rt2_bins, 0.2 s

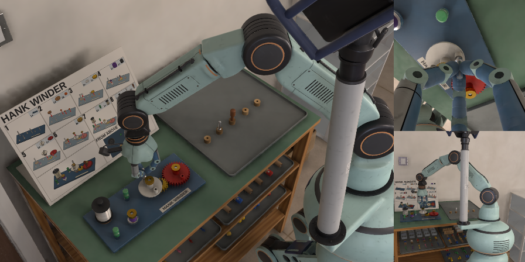R 356 434 107, 1 -3 -100, 52 -85 3, 3, tips 0 -9 146, 8 4 147, -9 5 146. Base. Camera -310 821 1162, 49 -43 -76, -66 -75 0

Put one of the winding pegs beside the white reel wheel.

0 128 128 125 128 128 128 255 128 128 128 128 128 128 128 128 128 128 128 128
